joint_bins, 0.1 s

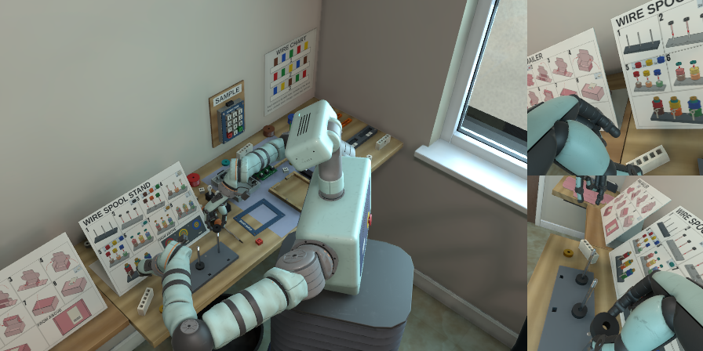R joints 44 51 -41 130 75 -82 73, 403 -71 141, -15 27 -95, 87 49 0, 15, tips 13 20 104, 12 56 105, 6 38 53. L joints 75 74 -73 123 67 -69 114, 508 182 176, 5 -30 -95, -99 -17 0, 24, tips 12 -14 105, 13 -65 106, 5 -36 62. Torso joints 243. Base. Camera -47 1045 1441, 19 -72 -67, -97 -25 0

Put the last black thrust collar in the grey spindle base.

127 128 128 128 127 128 128 0 128 128 128 128 128 128 128 128 128 128 128 128 128 128 128 128 76 128 128 128 128 128 128 128 128 128 128 128 128 128
